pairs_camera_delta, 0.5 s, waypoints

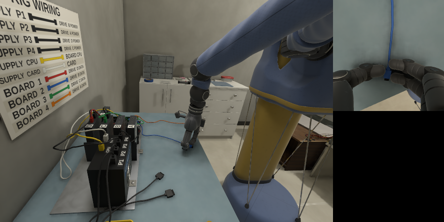R 100 163 704, -12 90 42, 44 -33 83, 7, tips 0 -18 159, 15 9 161, -15 15 160. Base. Camera 1231, 7 -91 -41

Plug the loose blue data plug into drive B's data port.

position x=+0 y=+1 z=+0 rotation rx=+0.0 ry=+0.0 rz=+0.2 grip=-7 thumb thumb_x=+0 thumb_y=+5 thumb_z=-2 index index_x=+0 index_y=-6 index_z=-3 middle middle_x=+0 middle_y=-4 middle_z=-1 | base forward=+0 left=+0 turn_left=+0.0
